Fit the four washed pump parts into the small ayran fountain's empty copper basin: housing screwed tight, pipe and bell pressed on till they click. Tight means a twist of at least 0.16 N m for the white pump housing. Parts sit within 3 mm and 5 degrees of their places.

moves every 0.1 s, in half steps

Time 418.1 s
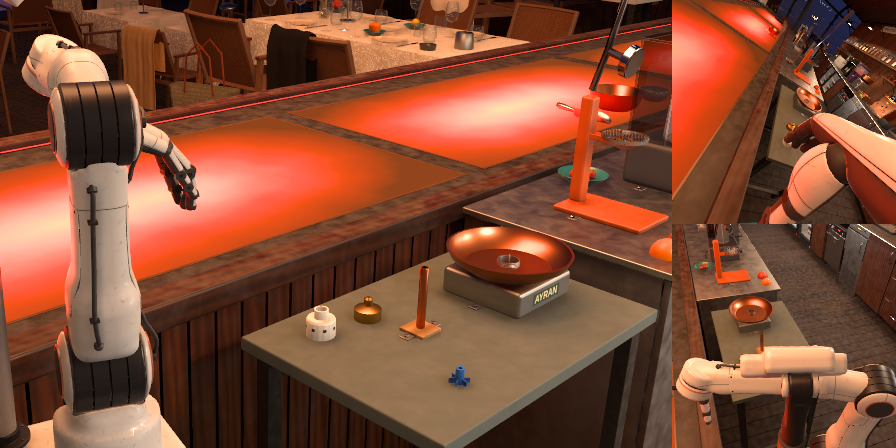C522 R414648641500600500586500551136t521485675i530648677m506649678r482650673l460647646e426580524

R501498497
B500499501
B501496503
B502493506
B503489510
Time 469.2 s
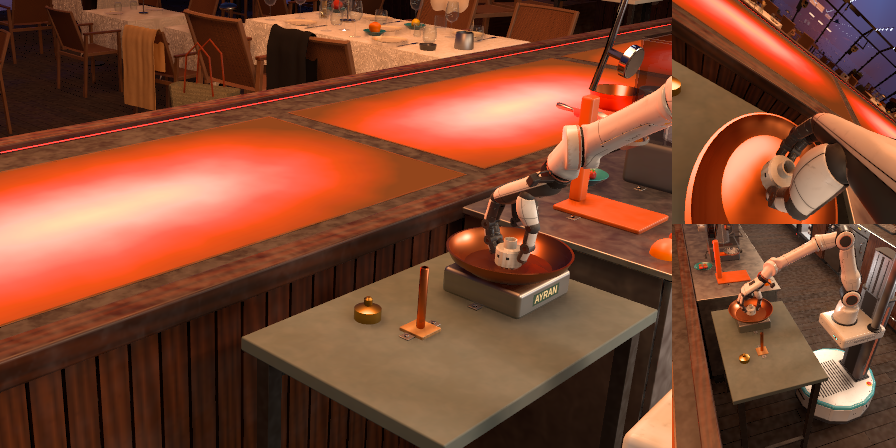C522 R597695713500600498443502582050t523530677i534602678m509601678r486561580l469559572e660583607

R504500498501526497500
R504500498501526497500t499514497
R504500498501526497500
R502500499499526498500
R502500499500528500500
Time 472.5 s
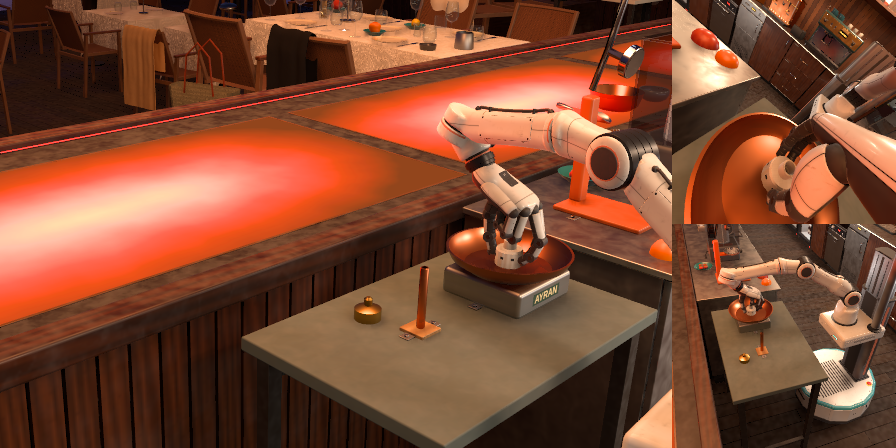C522 R598695714500600500580500440055t520526676i534602678m509603678r486561580l469559572e627621645

Rt500496500i500504500m500503500
Rt500497500m500504500r500499501l500499501
Rt501500500i500503500r500499502l500500504
Rm500502500r500497509l500498504
R501498497500484500500m500501500r500499506l501498508
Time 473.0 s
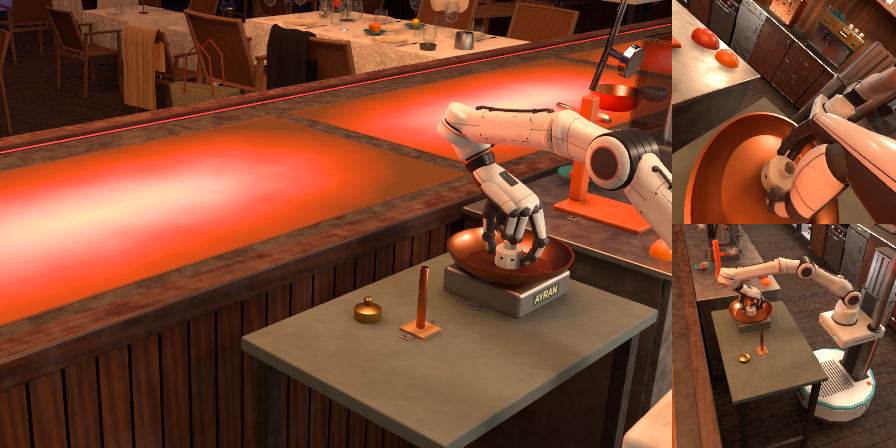C522 R598695714500600500581500441062t521524676i534607678m509607678r486558586l469557577e628621645

R502494499500452500500r500499504l501498506
R501492497502428499500t500501500r500500503l500501504
R500494496502416499500l500500503
R501496497502414499500r500500503
R502496499502414499500r500500503l501499501
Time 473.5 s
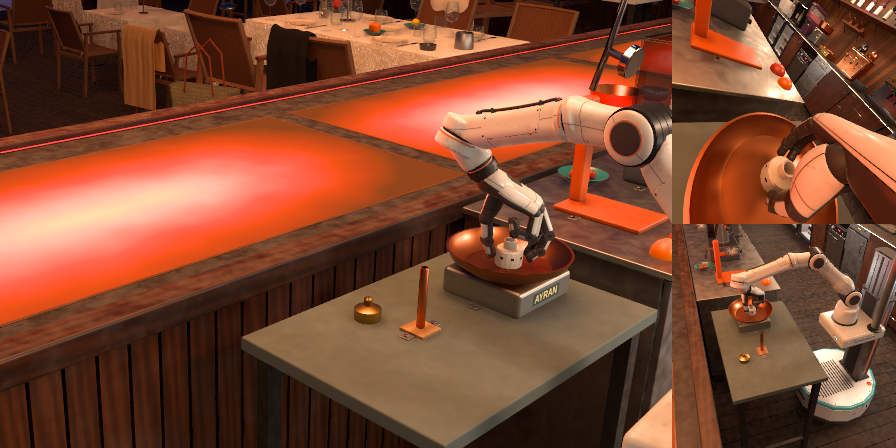C522 R598695714500600499600500508061t521525676i534607678m509608678r486558591l469556584e630606632

R501494497502412499500r500500503l501499501
R501494497503414501500r500499502
R499496498503412501500
R501496497503412501500
R501496497503414501500
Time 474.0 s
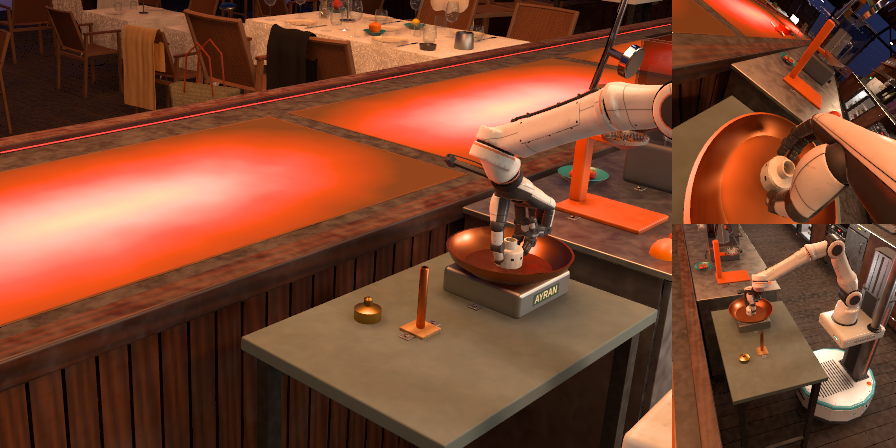C522 R597695714500600499562500579061t521525676i534607678m509608678r486557593l470555584e642590615

R501496497503416501500
R502496499503416501500
R504494498501418502500
R504496498501428502500
R504496498502442504500
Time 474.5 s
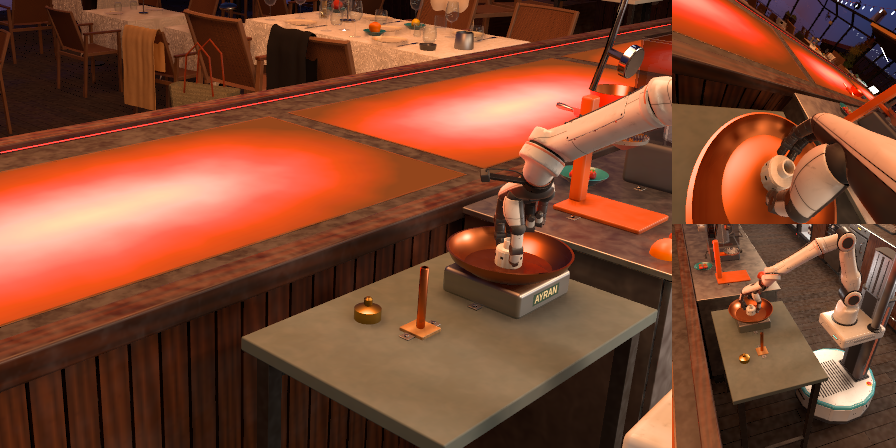C522 R597695713502600499493501600061t521525676i534607678m509608678r486557593l470555584e656583605

R504496500502452504500
R503496501502460504500
R503498501501468502500
R503498501501472502500
R503498501501474502500
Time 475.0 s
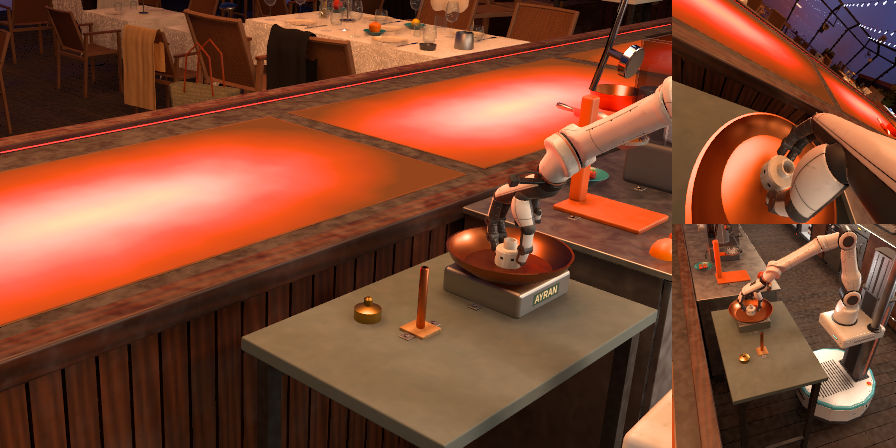C522 R597694713501600500460500592061t521525676i534607678m509608678r486557593l470555584e659582604

R502498499501474502500
R502498499499474503500
R502498499498476501500
R502498499500474500500
R502498499501472502500
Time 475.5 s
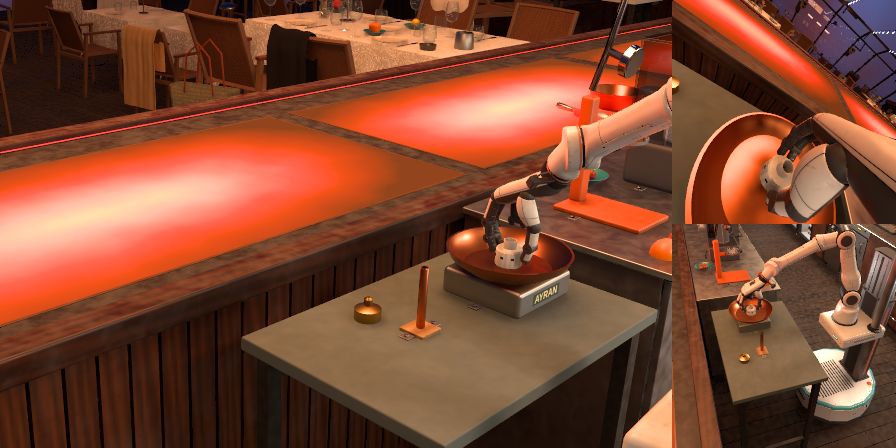C522 R598694713501600501439500579061t521525676i534607678m509608678r486557593l470555584e660583606

R502500499499470503500
R500498500498466501500
R500498500498462501500
R502498499498456501500
R502498499499450503500
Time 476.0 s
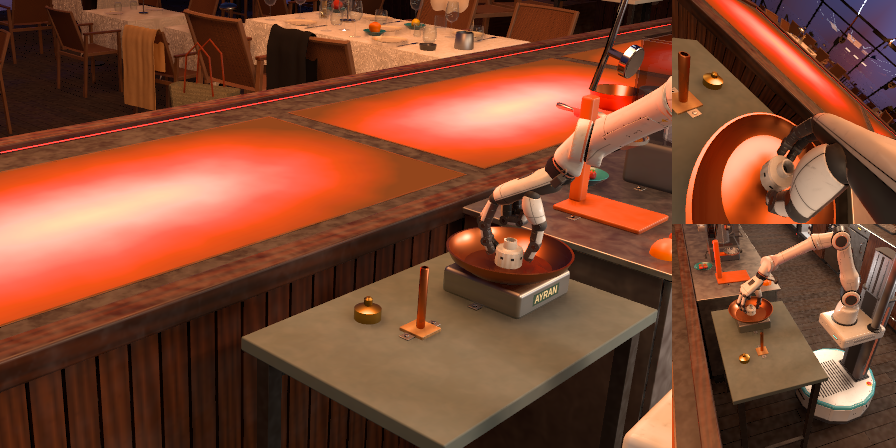C522 R598694713501600501415501552061t521525676i534607678m509608678r486557593l470555584e660584612

R502498499499442503500
R502500499498436501500
R502500499497430499500
R502500499497424499500
R502500499497418499500
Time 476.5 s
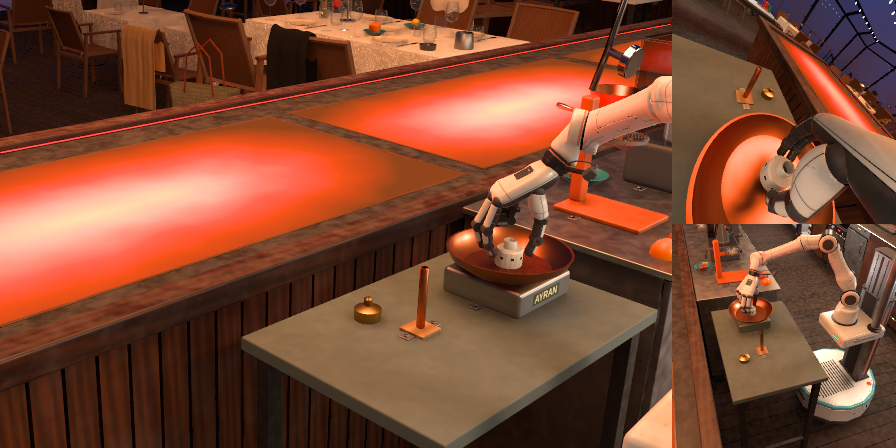C522 R597694714500600502401500489061t521525676i534607678m509608678r486557593l470555584e658591627

R501502497497416499500
R501502497496418500500
R501500497496420497500
R502500499495424496500
R501500497495442496500
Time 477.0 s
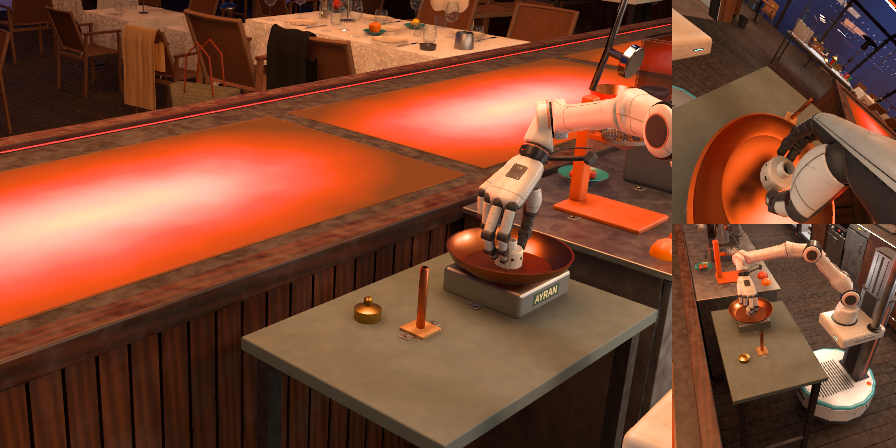C522 R597694714499600501435500424061t521525676i534607678m509608678r486557593l470555584e650607645

R501502497496470497500
hold
hold
hold
hold
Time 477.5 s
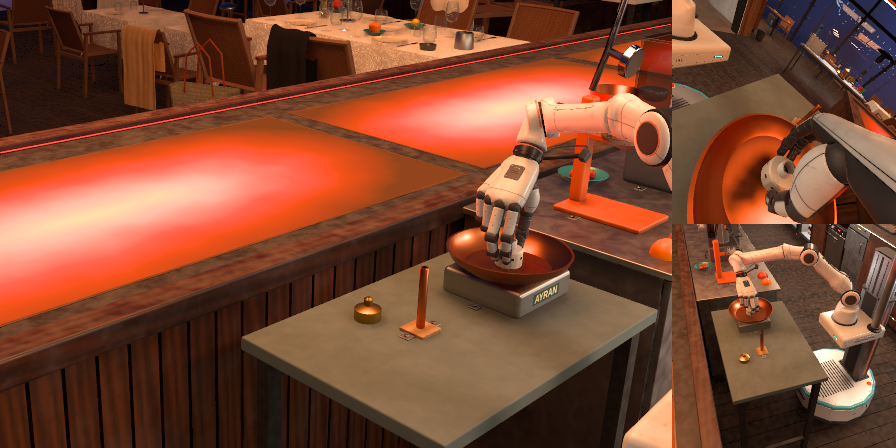C522 R597694714500600500441500420061t521525676i534607678m509608678r486557593l470555584e648611648

hold
R502500495
hold
R500498496
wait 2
Rt500502500i500499500m500498500
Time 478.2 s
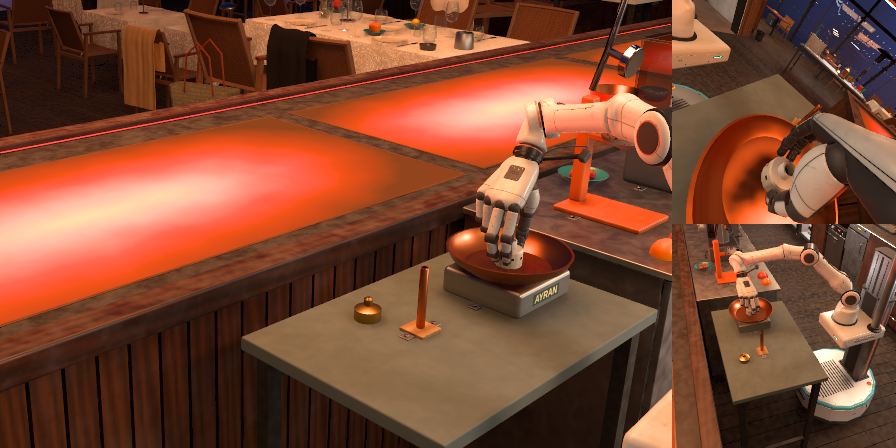C522 R597694713500600500440500420061t521525676i534607678m509608678r486557593l470555584e648611647

Rt500505500i500496500m500495500
hold
Rt500499500i500496500m500495500
Ri500496500m500495500
Ri500496500m501500500
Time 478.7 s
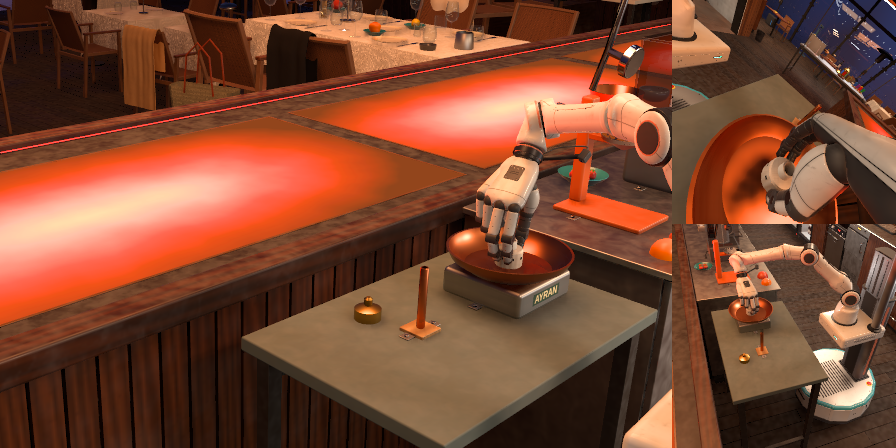C522 R597694713500600500440500420054t521526677i534601678m509601678r486557593l470555584e648611647

Ri500496500m500501500
Rt500503500i499500500m500498500
Rt501509499i500498500m500495499r500501498l500500498
Rt501514498i499495499m500492498r500500496l501501496
R502498499500504500500t501515498i500493499r500500496
R502498499500528500500t501515497i499492498m499491497r500500496l501501496
R502498499500556500500t501515498r500500496l501501497
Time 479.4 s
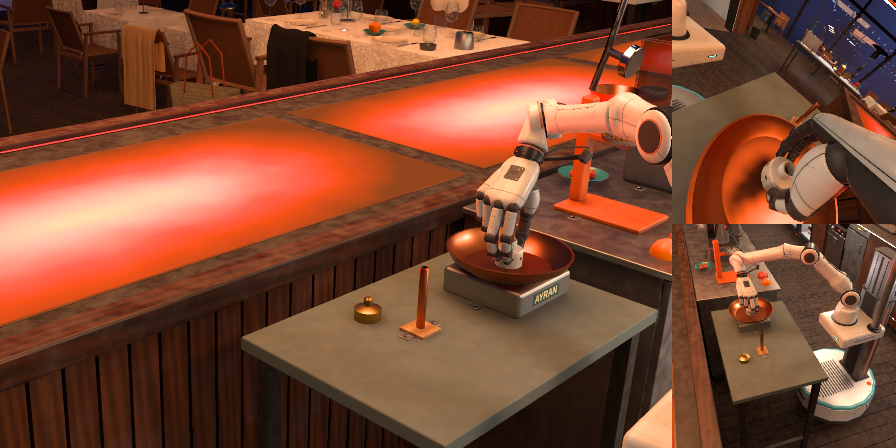C522 R597694713500600500434500425050t521529676i534600678m509601678r486557589l470556580e649609646

R502498499500574500500r500501496l501501497
R502498499503582501500m500491498r500501496l500501497
R504498498504584503500
R504496498504586503500r499501496l500501497
R504498498504584503500
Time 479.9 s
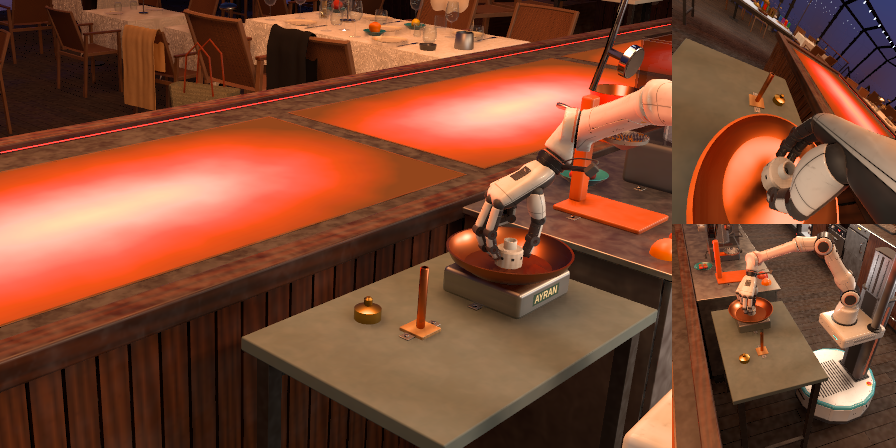C522 R597694713501600499401501490050t521529677i533601678m509601678r486558583l470558575e657594630

R504498498503578501500r499501497l500501497
R504496498503572501500
R504498498504566500500r500502498
R505498497504558500500
R505498497504552500500
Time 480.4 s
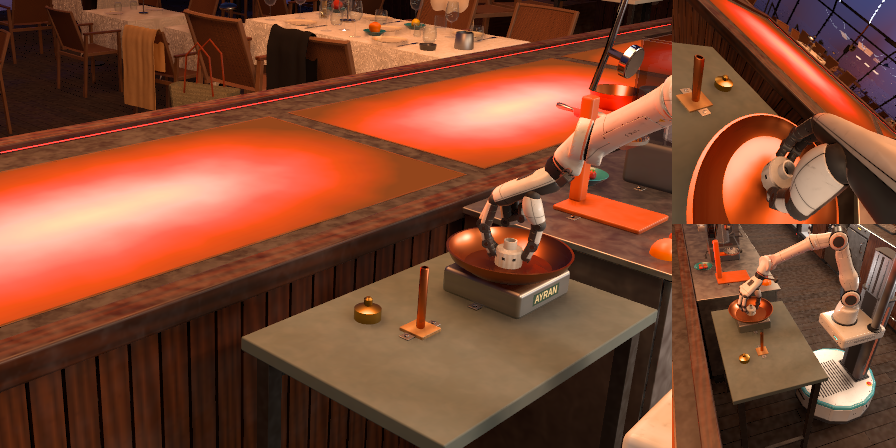C522 R597695713500600499415501553050t521530677i534601678m509601678r486560579l469559572e660585613

R504498498502546499500
R504498498502538499500
R505498497502534499500
R505498497502532499500
R504498498502528499500
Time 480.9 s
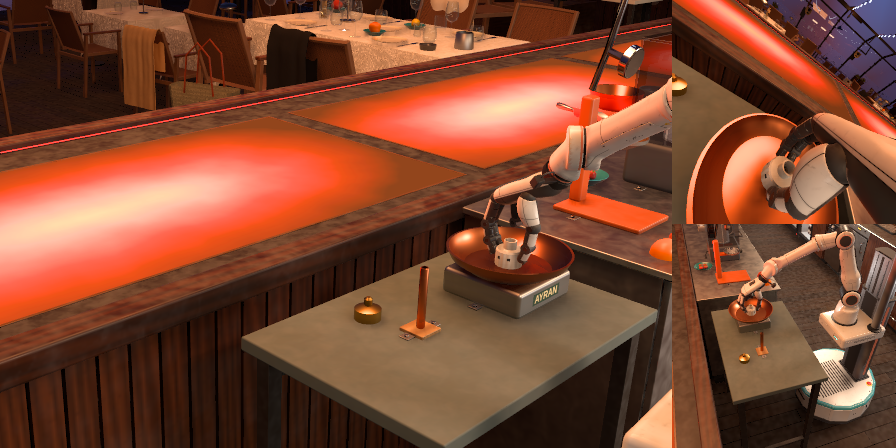C522 R597695713499600499440500580050t522530677i534601678m509601678r486560579l469559572e660583607

R505498497501526497500t499513497i499490498m500490497r499501500
R505498497501526497500
R504498498502524499500
R504498495500524500500
R504498495499526498500
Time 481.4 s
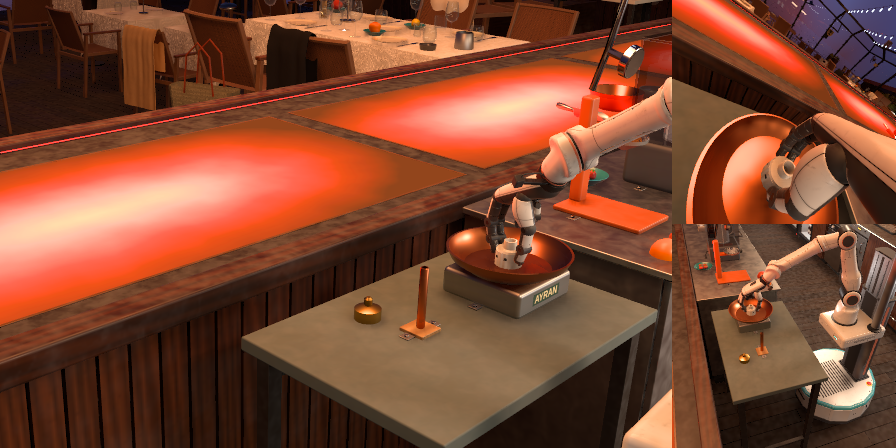C522 R597695713499600500460500592050t522530676i534601678m509601678r485561580l469559572e660582604

R505498497499530498500
R504498495499532498500
R504498495499538498500
R504498495501546497500
R504498495501560497500
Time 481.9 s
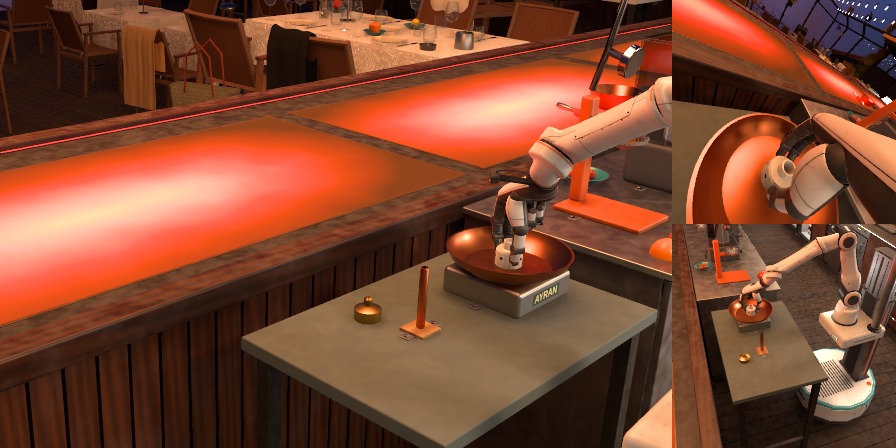C522 R597695713499600500493500600050t522530676i534601678m510602678r485561580l469559572e657583604

R504498495499572498500
R503498496499580498500t498512498m499489497
R503498496499584498500
R504498495498588496500
R504500494496586497500
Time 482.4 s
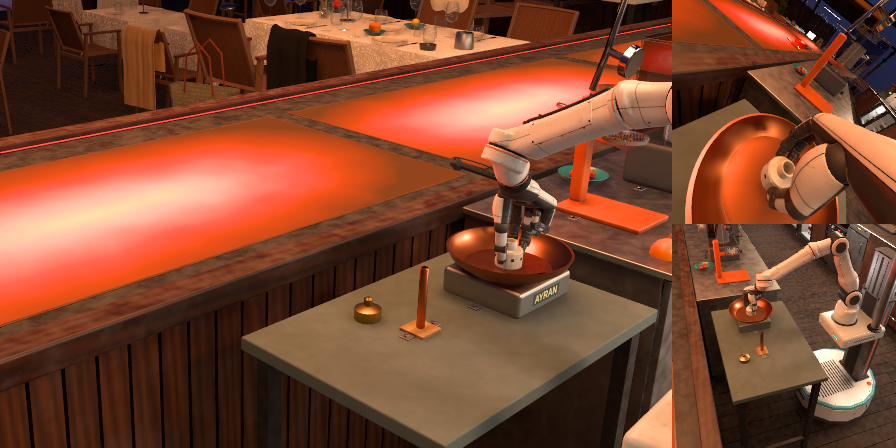C522 R597694714499600501562500578050t522529677i534601678m509600678r485561580l469559572e645588613

R502500495497588499500
R502500495497588499500
R502500495497588499500
R502500495496586500500
R502500495496586500500t497515497m500492497
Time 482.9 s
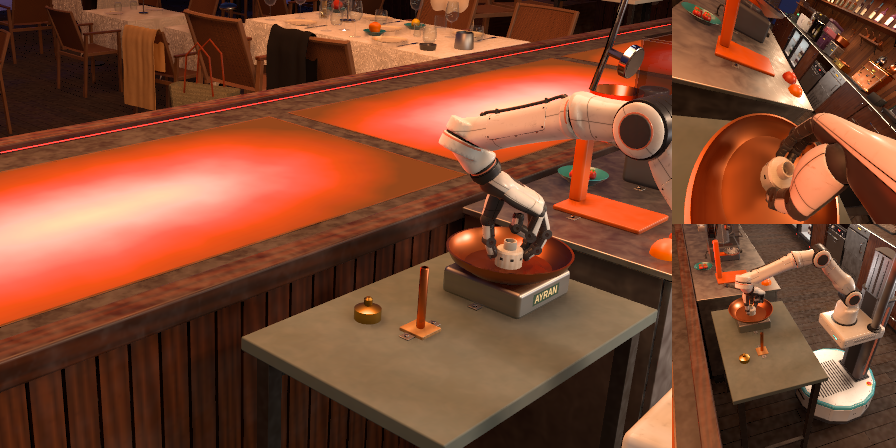C522 R598695714500600501600500507050t522529677i534600678m509600678r485561580l469559572e631604630

R502500495497584499500
R500500496498584501500i499493499
R500500496496578502500
R500500496496550502500
hold
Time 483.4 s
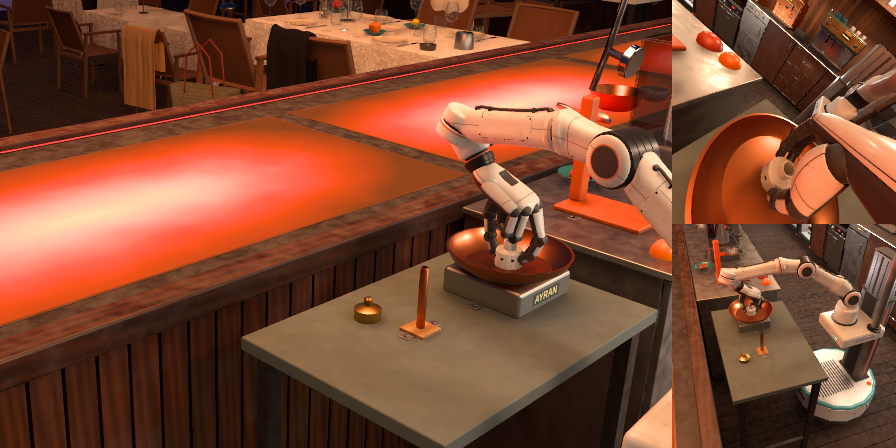C522 R598695714501600500581500441050t521529676i534600678m509600678r485561580l469559572e627621645

hold
hold
Rt500508499i499496499m500495499
Rt500501500i500499500m500499500
Rt500499500i500501500m500501500
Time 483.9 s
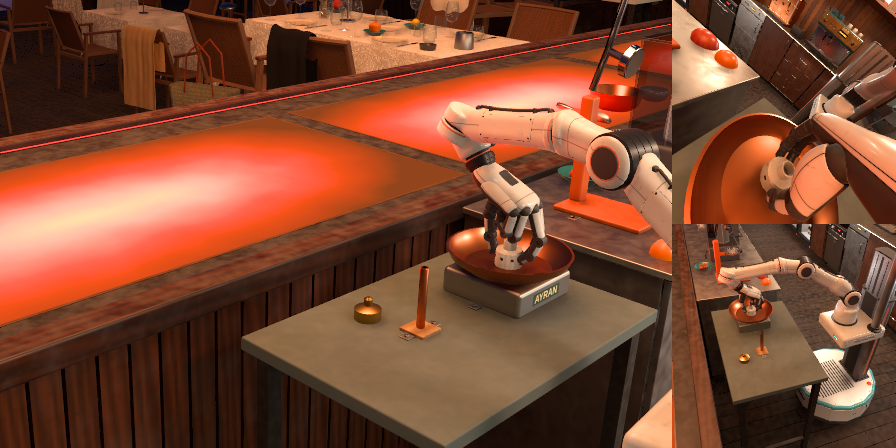C522 R598695713500600500580500440052t522527677i535600678m510600678r485561580l469559572e628621645

Rt499499500i500502500m500502500
Rt499498500i500502500m500502500
Rt499497500i500502500m500503500
Rt500497500i500506500m500506500r500499502l500499502
Rt500499500i499505500r500499505l501497508
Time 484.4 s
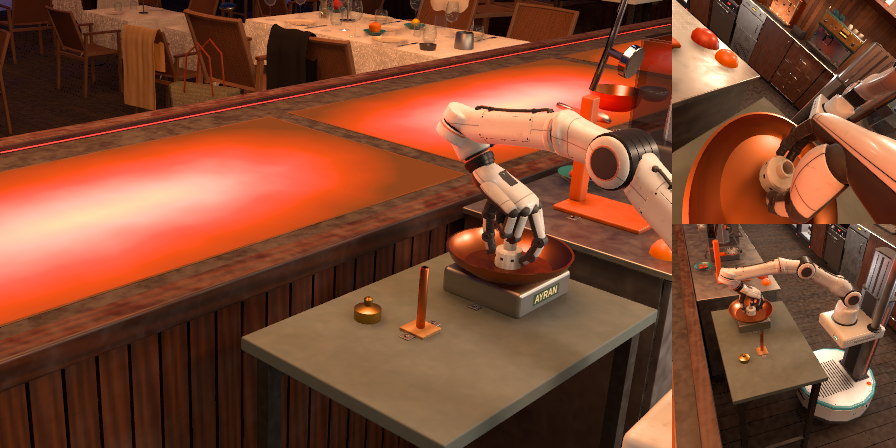C522 R597695713500600500580500441061t521524677i534606678m510606678r485560581l469558574e627621645

Rt501501500r500498505l500499506
Rm499501500r500498509l501499503
R501498497502486499500l501500502
R503496496502454499500r500499507l501500502
R501496497500428500500r500500503l500500502
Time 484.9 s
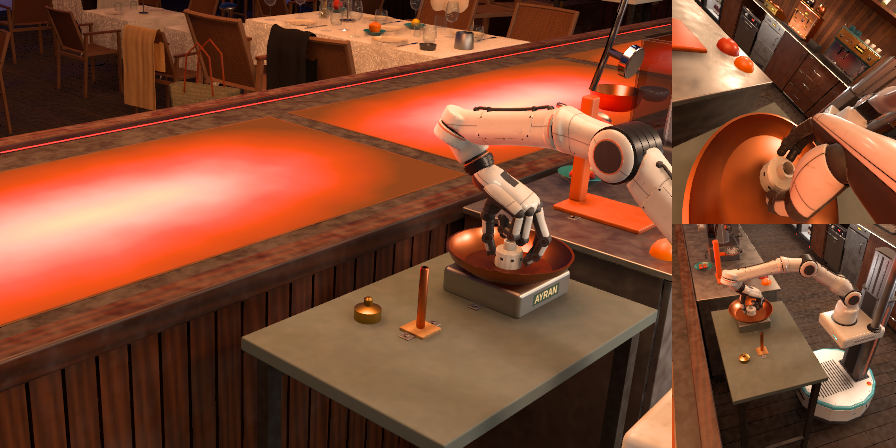C522 R598695713500600500592500460061t521525677i534608678m509608678r486557592l469557580e627617642

R501496497500418500500r500500502l500500502
R501496497502414499500l500500502
R501494497503414501500l501500502
R499494498503414501500
R501496497502414499500l501499501
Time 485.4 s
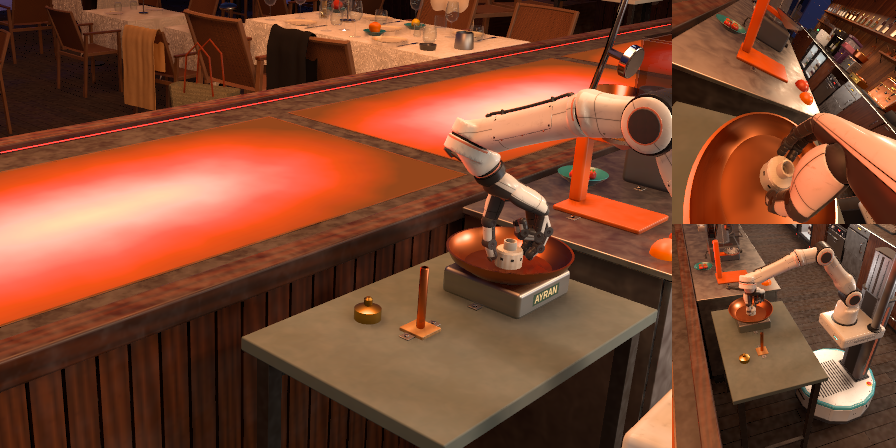C522 R597695713500600499592500539061t521525677i534608678m509608678r486557594l469557583e634599625

R501496497502414499500l501499501
R501496497503414501500
R502494499503416501500
R504496498503416501500l500500501
R504496498503416501500
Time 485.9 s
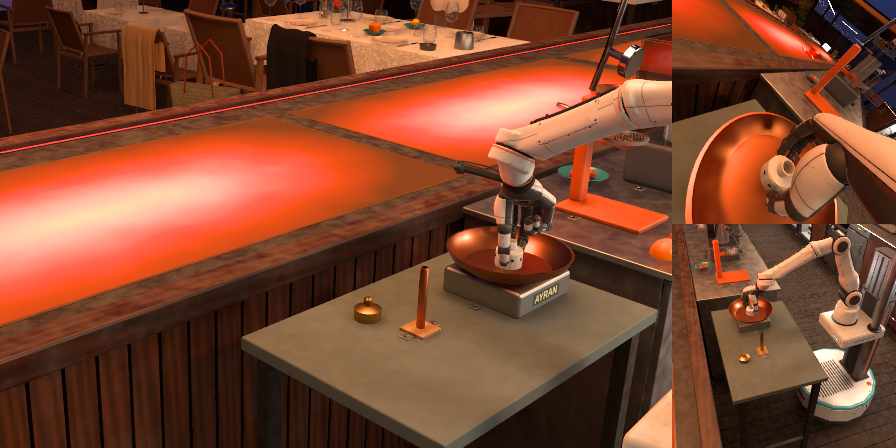C522 R597695713501600499536501593061t521525677i534608678m509608678r486557594l470556584e648586610

R504496498501420502500
R502494499502428504500
R502496499502438504500
R504496498502450504500
R503496501501460502500
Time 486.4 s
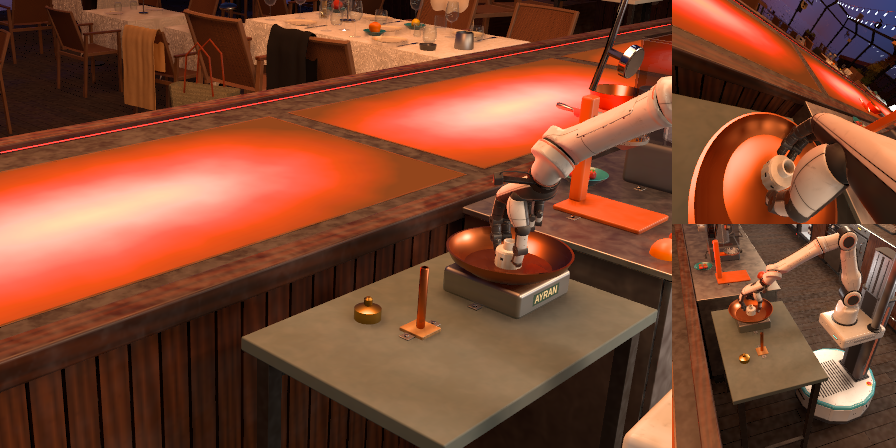C522 R597695713501600499478501597061t521525677i534608678m509608678r486557594l469556585e658583604

R503496501501466502500
R503498501501472502500
R504498498501474502500
R502498499501474502500
R502498499499476503500
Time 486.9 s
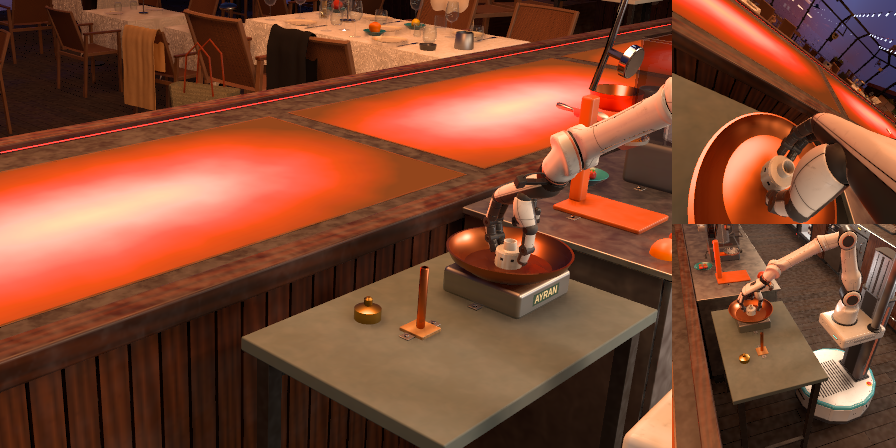C522 R597694713501600500453500588061t521525677i534608678m509608678r486557594l469556585e660582604

R503498501499476503500
R502498499501474502500
R502498499500474500500
R502498499498472501500
R500498500498468501500
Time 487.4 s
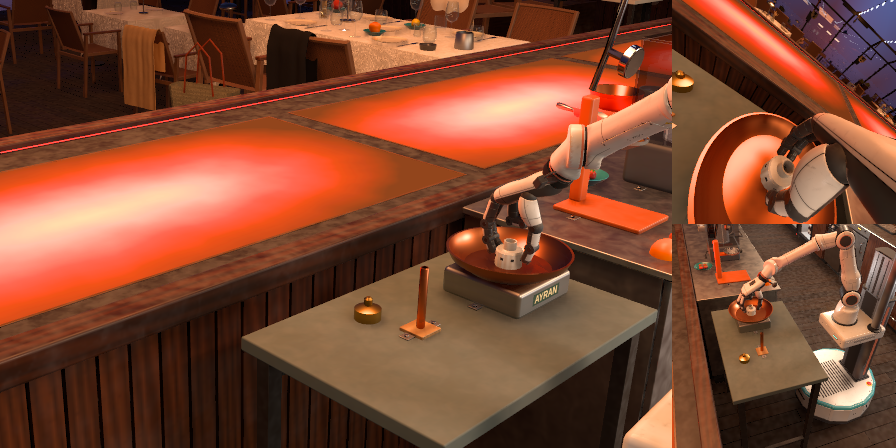C522 R598694713501600500432501573061t521525677i534608678m509608678r486557594l469556585e661583607

R500498500499464503500
R500498500501458502500
R502500499500452500500
R502498499498446501500
R502500499498454501500
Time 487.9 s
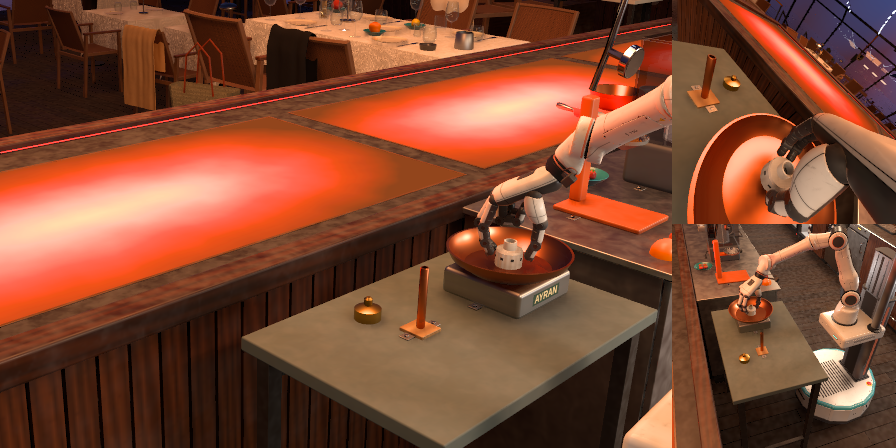C522 R597694713501600501407500537061t521525677i534608678m509608678r486557594l469556585e660586615

R504500500498476501500
hold
hold
hold
Rt500505500i500495500m500495500
hold
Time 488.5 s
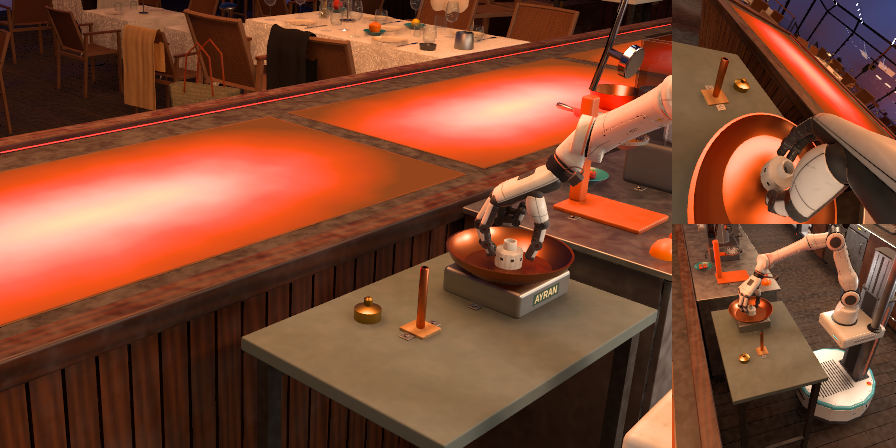C522 R598694713500600500405500531059t521526677i534606678m509607678r486557594l469556585e660587618

Rt500505500i500495500m500495500
Rt500504500i500499500m500500499
Rt500499500
Rt500504499i500497499m500496499r500500499l501500499
Rt500510498i499494499m500493499r500500496l501500496
Rt501515497i499492498m500491498
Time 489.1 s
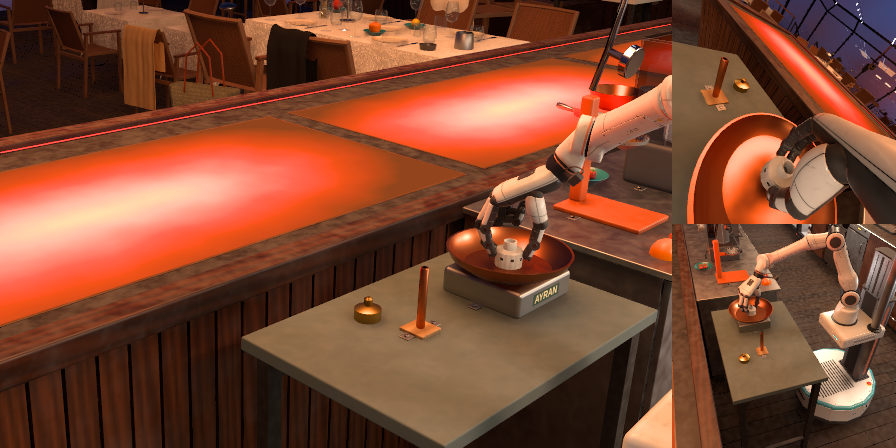C522 R597694713500600500405500532050t522531676i534603678m509603678r486557591l470556582e660587618

R501498497500512500500i499492499r500500496l501501496
R501498497500536500500r500500496l501501496
R501498497500550500500r500501496
R501498497500550500500r500501496l500501497
R501498497502548499500r500501496l500501497
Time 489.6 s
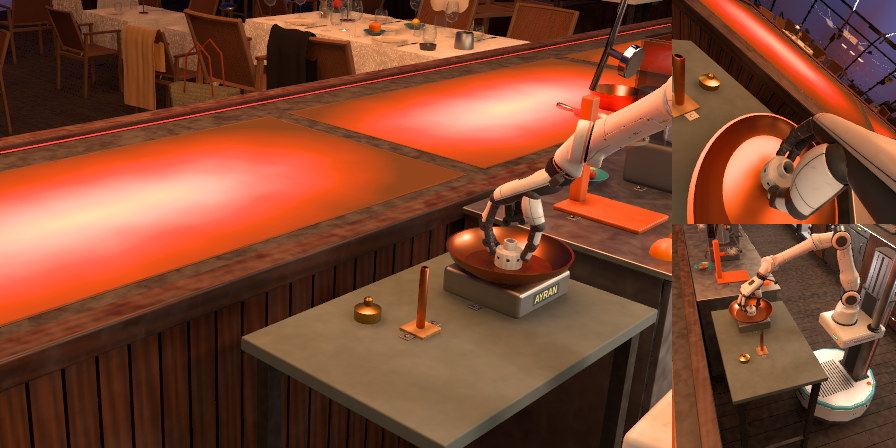C522 R597694713500600499422501563050t521532676i534602678m509603678r486558585l470558576e660584612

R501498497502542499500
R502498499502534499500r500501496l500501497
R502498499502530499500
R501498497502528499500
R501498497500526500500r499502499l500501499
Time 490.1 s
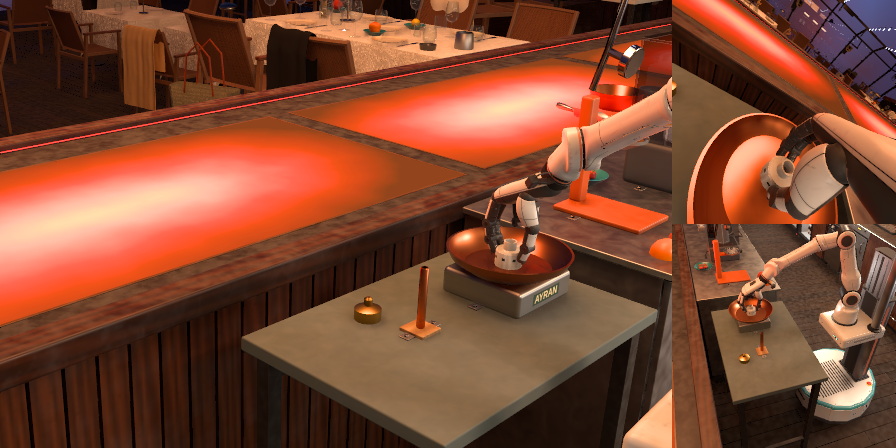C522 R597694713500600500445500584050t522532676i534602678m509603678r486559581l469559573e660583606

R502498499500524500500
R502498499501524497500
R502498499501526497500
R502498499500528500500
R504498498500528500500
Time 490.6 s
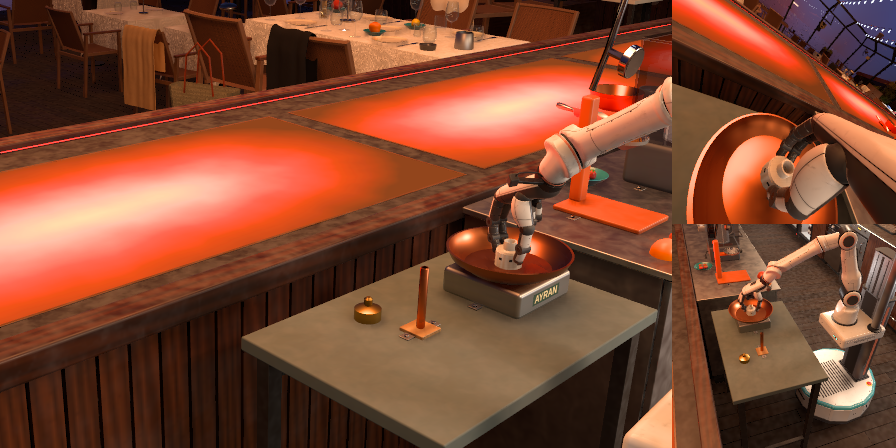C522 R597694713499600500467500594050t522532676i534602678m509603678r486560580l469560572e659582604

R501498497500530500500
R501498497499536498500
R502498499499544498500
R502498499500554500500
R504498498500568500500
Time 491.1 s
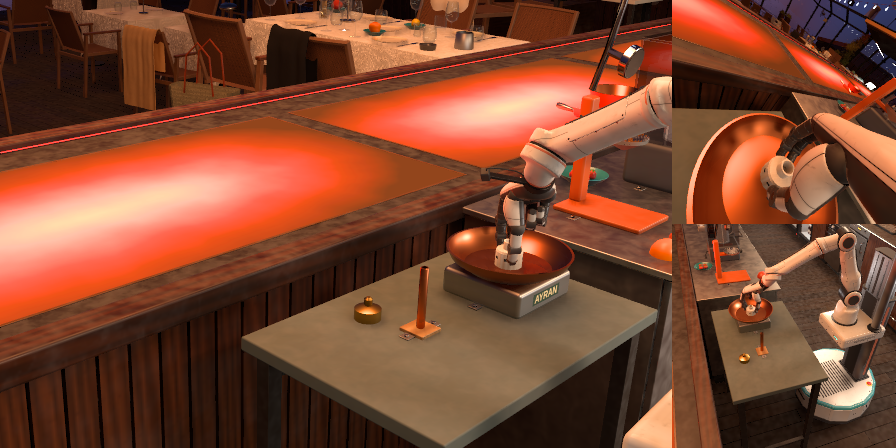C522 R597694713499600500509500600050t522532676i534602678m509603678r486560580l469560572e656583605

R502498499499578498500
R501500497498582496500
R501500497499582498500
R504500498499584498500
R504500498497584499500t498514497r500501499
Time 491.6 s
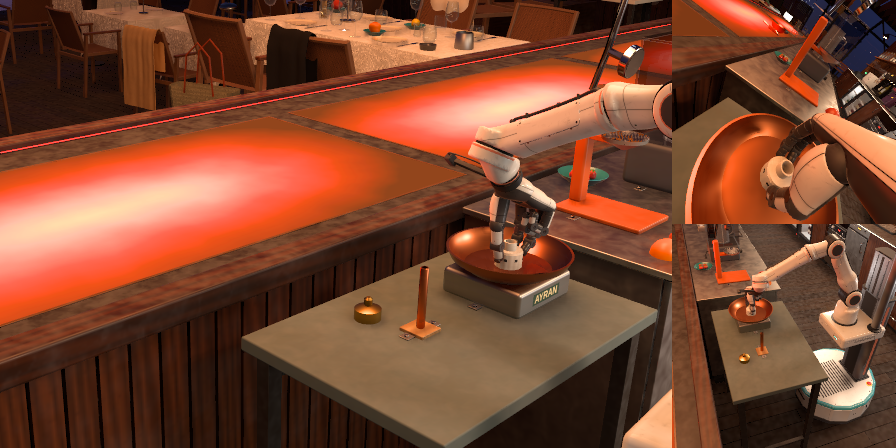C522 R597694713499600502577500564050t523531676i534602678m509602677r486560580l469560572e642590615

R503500496496586500500
R503500496496578500500
R503500496496566497500
R503500496497556499500
R503500496496550502500
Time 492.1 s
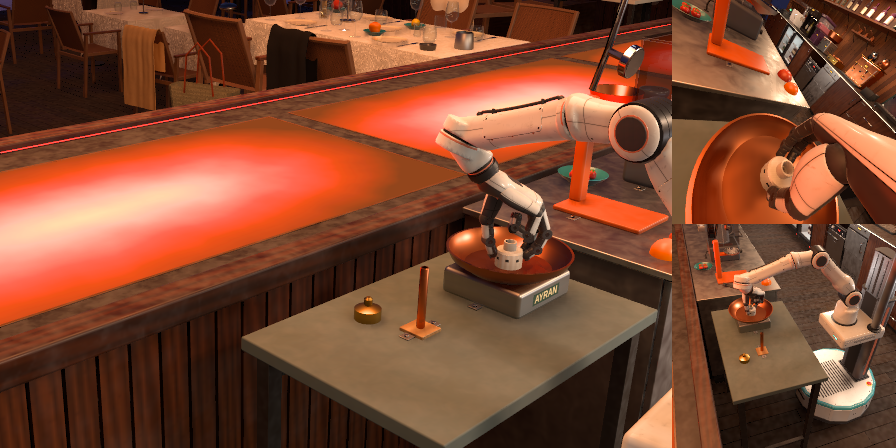C522 R597694714500600502600500504050t522531676i534601678m509602677r486561579l469560572e631603629

R504500495496548502500
R504500495496548502500
R502500495496548502500
R502500495498548501500
R502500495498548501500t503515498i499495499
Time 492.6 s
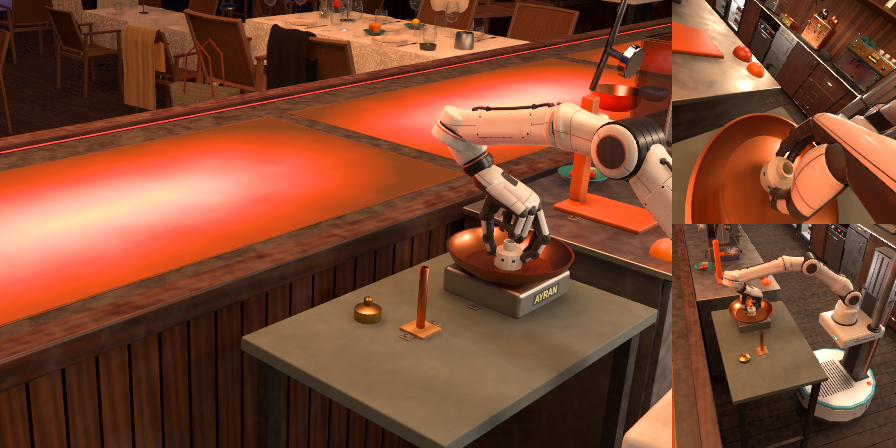C522 R597694714501600501592500460049t517530676i534600678m509601677r486561579l469560572e627614639

R502500495496548502500
R503500496497540504500t506516498
R503500496499522503500
Rt509516497m500496499
R504500498498500501500
